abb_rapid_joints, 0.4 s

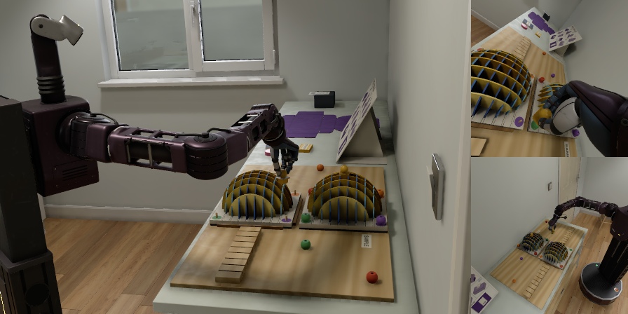R joints 78 68 -73 96 79 -60 11, 543 -313 187, 0 -1 -100, 96 28 0, 16, tips 13 25 104, 18 54 105, 3 54 105, -8 32 49, -18 32 46. Torso joints 689. Base. Camera -431 -1377 683, 58 76 -30, 78 -62 -6
MoveAbsJ [78.2,68.4,-73.2,95.7,78.9,-60.0,11.5], vmax, fine, tool0;
g_MoveTo 16.3;
Set_thumb [12.8,24.8,104.2];
Set_index [17.6,53.7,105.0];
Set_middle [3.0,53.6,105.3];
Set_ring [-8.1,31.8,49.3];
Set_little [-18.0,31.9,46.1];
Set_torso [689.1];
Set_base [0.0,0.0,0.0];

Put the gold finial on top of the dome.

MoveAbsJ [83.3,53.8,-70.8,90.5,88.7,-67.0,-4.3], vmax, fine, tool0;
g_MoveTo 1.8;
Set_thumb [12.6,34.9,101.3];
Set_index [17.3,49.3,103.7];
Set_middle [3.2,47.9,104.1];
Set_ring [-8.1,32.1,49.1];
Set_little [-17.8,32.0,46.1];
Set_torso [687.8];
Set_base [-0.2,0.1,0.0];
